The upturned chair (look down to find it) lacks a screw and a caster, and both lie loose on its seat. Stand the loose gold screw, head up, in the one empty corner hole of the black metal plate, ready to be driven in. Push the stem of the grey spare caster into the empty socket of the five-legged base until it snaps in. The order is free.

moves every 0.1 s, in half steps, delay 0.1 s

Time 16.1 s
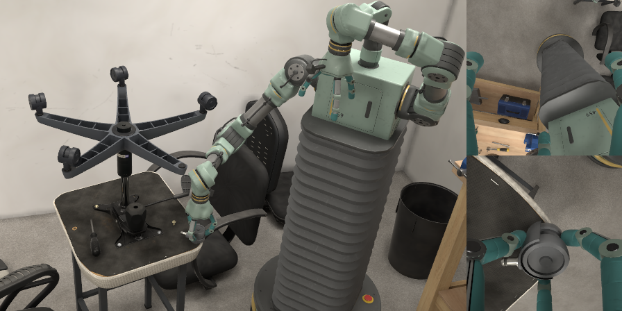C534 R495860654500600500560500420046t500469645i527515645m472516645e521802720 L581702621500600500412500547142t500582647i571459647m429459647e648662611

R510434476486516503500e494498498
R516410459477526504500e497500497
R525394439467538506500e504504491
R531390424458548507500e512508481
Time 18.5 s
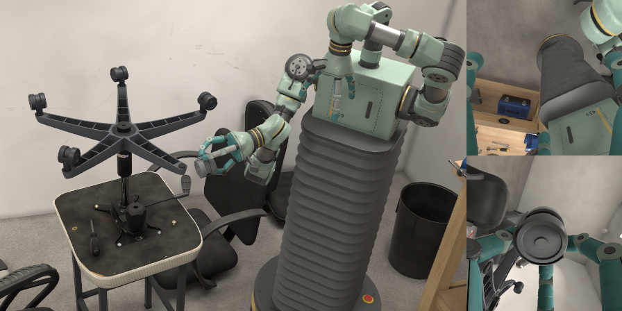C534 R495748610410517460475404515044t500461647i524517645m481510643e545798669 L581703621500600500412500547142t500582647i571459647m429459647e648662611

R441502556452552513500t500535485i466480477m529488481e483512526
R445514551457546511500t500535485i468476476m528486480
R458524539467534508500t500532487i478477484m521486485
R472530527478524506500t500528489i487478490m511490493
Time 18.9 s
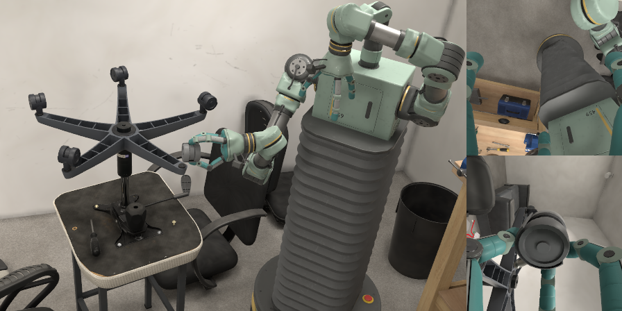C534 R486748617402504482488410543036t500464646i513522642m489512640e543799672 L581702621500600500412500547142t500582647i571459647m429459647e648662611

R487528516t500525491i491479493m507492496
R496522509495506502500t500523493i494481495m504493498
Rt500521493i495481495m503494498
Rt500519494i497482496m502495499
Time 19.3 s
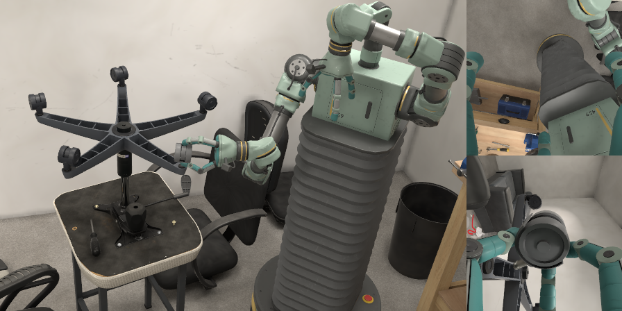C534 R482753621400500492496415552037t500463647i514522643m489513641e544802676 L581702621500600500412500547142t500582647i571459647m429459647e648662611

Rt500518495i499483497m500496499
Rt500517495i500484497m499496500
Ri499484497m498496500
Rt500517495
